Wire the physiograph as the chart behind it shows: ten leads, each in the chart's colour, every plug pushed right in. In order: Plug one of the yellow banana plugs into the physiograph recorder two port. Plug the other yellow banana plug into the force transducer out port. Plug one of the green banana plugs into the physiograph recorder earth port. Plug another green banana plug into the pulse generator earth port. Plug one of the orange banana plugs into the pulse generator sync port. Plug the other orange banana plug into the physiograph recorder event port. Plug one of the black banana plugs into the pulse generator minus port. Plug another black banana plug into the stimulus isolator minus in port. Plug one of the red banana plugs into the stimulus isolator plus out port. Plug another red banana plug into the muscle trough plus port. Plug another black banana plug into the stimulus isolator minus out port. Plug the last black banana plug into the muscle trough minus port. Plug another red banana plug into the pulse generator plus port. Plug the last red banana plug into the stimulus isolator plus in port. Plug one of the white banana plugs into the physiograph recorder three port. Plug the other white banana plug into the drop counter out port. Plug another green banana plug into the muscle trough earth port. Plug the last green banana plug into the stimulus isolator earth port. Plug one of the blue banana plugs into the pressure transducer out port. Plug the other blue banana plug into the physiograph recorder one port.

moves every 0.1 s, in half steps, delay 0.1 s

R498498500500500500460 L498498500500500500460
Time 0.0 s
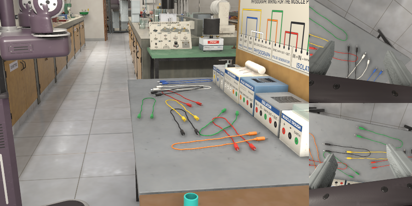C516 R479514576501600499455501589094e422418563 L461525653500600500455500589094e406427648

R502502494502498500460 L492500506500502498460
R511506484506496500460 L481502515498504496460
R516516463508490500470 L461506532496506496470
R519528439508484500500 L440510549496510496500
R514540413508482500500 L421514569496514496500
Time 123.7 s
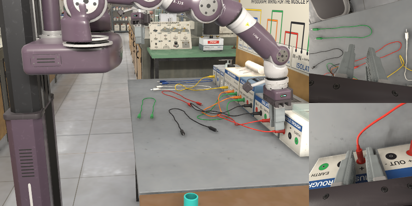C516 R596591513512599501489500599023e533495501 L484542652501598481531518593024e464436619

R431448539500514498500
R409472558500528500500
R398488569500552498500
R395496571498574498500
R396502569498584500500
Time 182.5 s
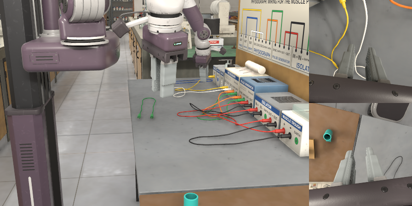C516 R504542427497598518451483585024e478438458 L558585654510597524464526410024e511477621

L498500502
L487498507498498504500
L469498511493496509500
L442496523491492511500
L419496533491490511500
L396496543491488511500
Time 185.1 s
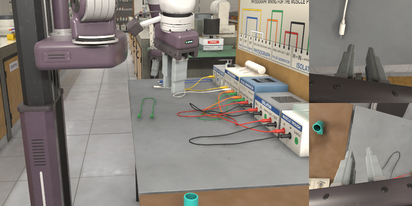C516 R514542442497598518451483585024e489438475 L502587696483599503483500401024e494471666

B517522500
hold
hold
L495492493
hold
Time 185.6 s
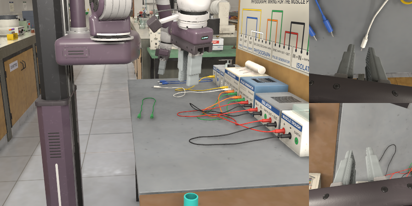C516 R519542449497598518451483585024e493438480 L507586704484599503483501401024e497470672

hold
hold
hold
hold
L489514493500504496500
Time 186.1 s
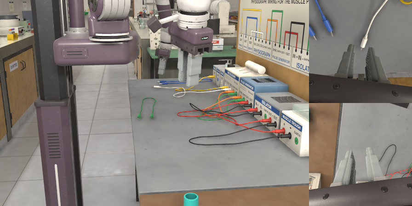C516 R519542450497598518451483585024e493438481 L508587704483599503483500401024e497471672

L481536490499508494500
L477556490499510492500
L479564492499510492500
L484560495499508494500
L490550495
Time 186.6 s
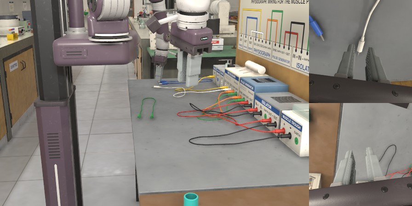C516 R519542450497598518451483585024e493438480 L503600702489599502476500403024e495480675

L494532497500502498500
L496518498
L500508500
L500502500502500500476
hold
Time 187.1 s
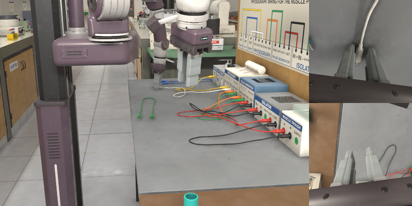C516 R519542450497598518451483585024e493438480 L503606702490599503475500403024e495485676

L498500498500500500500
hold
L500498500
L502490498
L506478499500502500500
